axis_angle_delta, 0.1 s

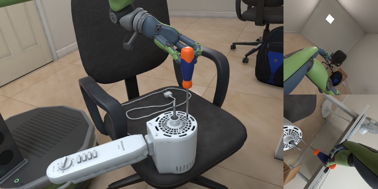R 55 -776 775, -75 -64 -14, 66 -71 -26, 20, tips 27 49 145, 24 87 145, 6 82 147. L 533 -87 1014, 38 -88 -27, -92 -36 -12, 118, tips 15 27 141, 23 -110 144, 6 -110 144. Camera -432 -980 987, 72 47 -52, 50 -86 -10

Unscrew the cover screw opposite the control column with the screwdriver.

right position: 0.8 0.3 -0.4; rotation: 0.01 -0.01 -1.00 15.8; gripper: 0.6; thumb: 0.1 4.0 -1.5; index: -0.1 -2.3 -0.4; middle: 0.0 -1.6 -0.4
left position: 0.0 0.0 0.0
